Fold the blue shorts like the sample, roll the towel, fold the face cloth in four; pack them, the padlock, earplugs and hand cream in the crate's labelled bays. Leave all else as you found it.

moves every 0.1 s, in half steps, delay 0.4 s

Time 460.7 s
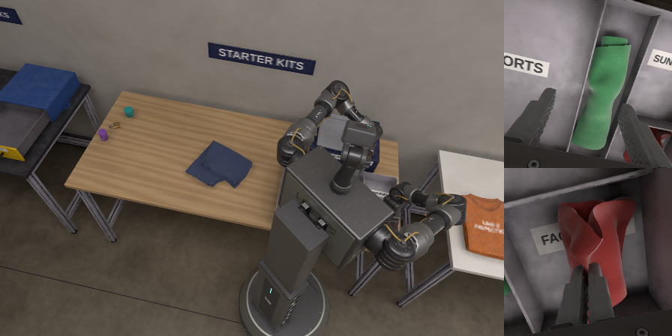C553 R676899462507600499598493479004e701792425 L639864517500600500598500480066e599767553

R479514503497498490500
R479514503497500490500
R481514504497500490500
R481514504497500492500
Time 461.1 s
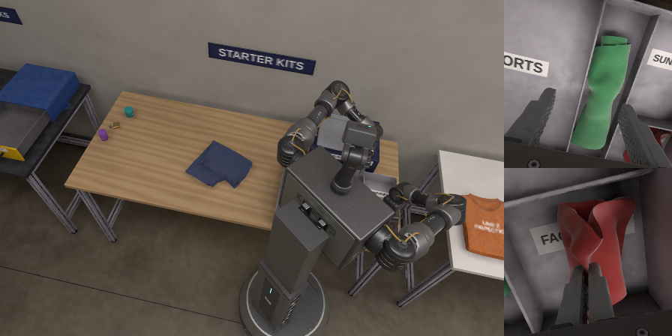C553 R675899462508600499597492479004e700792426 L639864517500600500598500480066e599767553

R481514504497500492500
R479516503497500490500
R479516503497500490500
R481514504499500490500
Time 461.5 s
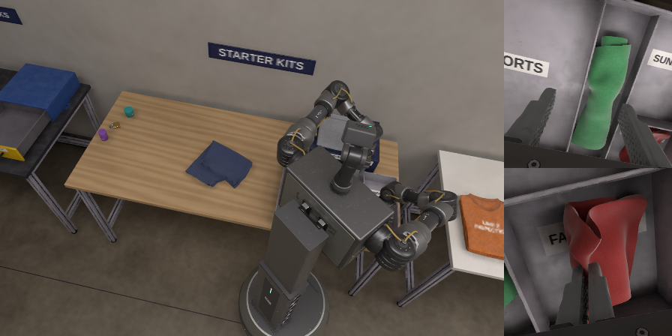C553 R671903462516599497597484480004e694796433 L639864517500600500598500480066e599767553

R481514504499500490500
R481512504499500492500
R488508502499500494500
hold
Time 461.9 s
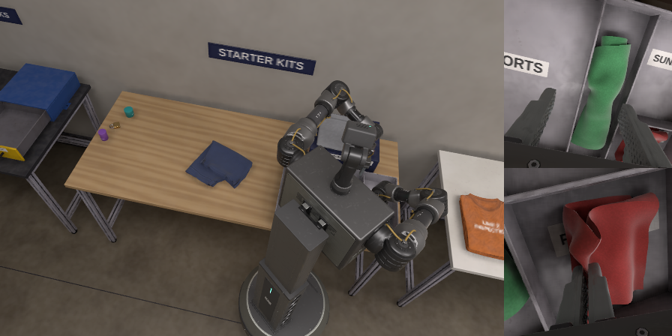C553 R667906463522597495595477480004e687799438 L639864517500600500598500480066e599767553

hold
hold
R498504502500500502520
R494506503
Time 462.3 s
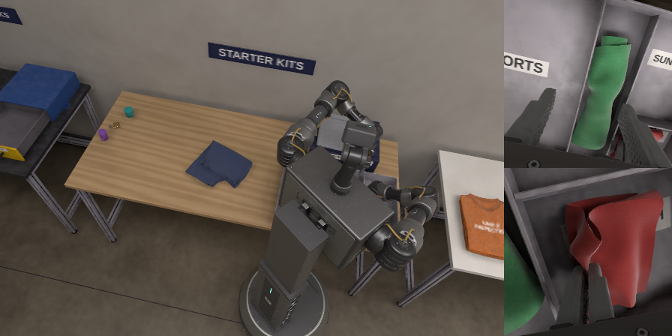C553 R664908464527596495594473480004e683802441 L639864517500600500598500480066e599767553

R492508503
R494508503
R494506503
hold
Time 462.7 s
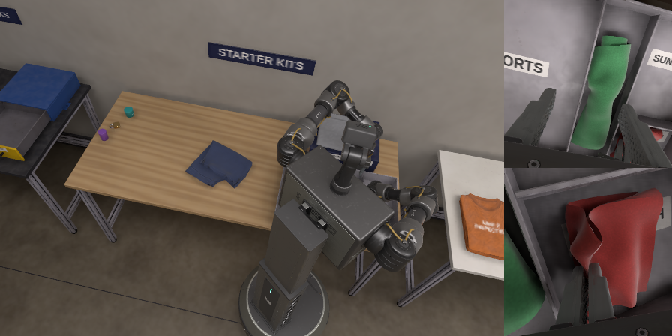C553 R664908464527596494594473480007e682802441 L639864517500600500598500480066e599767553

hold
R494498501
R490482501500500502500
R488462500499500504500
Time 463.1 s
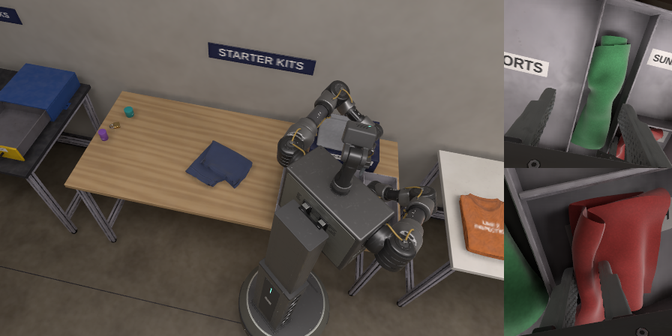C553 R663909464527596495594473480023e682803441 L639864517500600500598500479066e599767553

R489450505501500508500
R495452505503500508500
R503456508503500510500
R511458512502500512526
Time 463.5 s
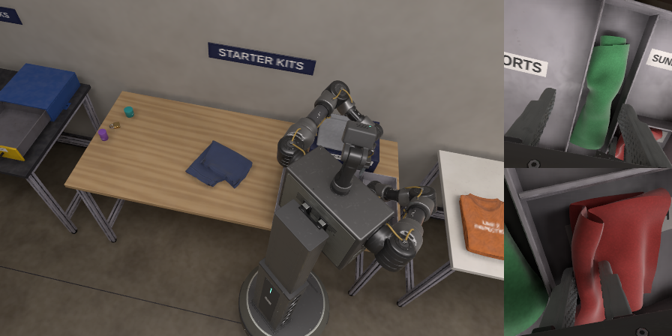C553 R662908464526596494594473480023e682802442 L639864517500600500598500480066e599767553

R516460516502500512500
R520462517502500512500
R521464521502500512500
R525464524502500512500
